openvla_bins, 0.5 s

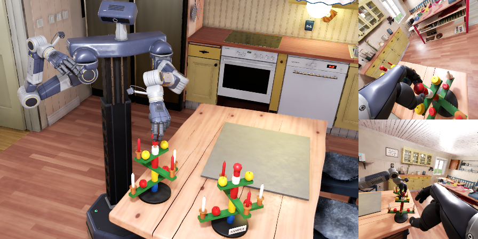R -441 -198 1615, 64 71 31, 42 2 -91, 46, tips 15 16 125, 23 77 126, 6 78 126, -10 40 66, -21 39 59. L -99 67 1520, -9 89 44, -35 -44 83, 25, tips 14 -27 123, 24 -67 125, 6 -68 125, -10 -42 56, -22 -41 51. Base. Camera 1063, 4 -89 -46

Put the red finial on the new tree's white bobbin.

128 128 128 128 128 128 123 128 128 128 128 128 128 128 128 128 128 128 128 128 128 128 127 135 131 128 128 128 4 128 128 128 128 131 127 128 130 128 128 128 128 128 128 128 128 128 128
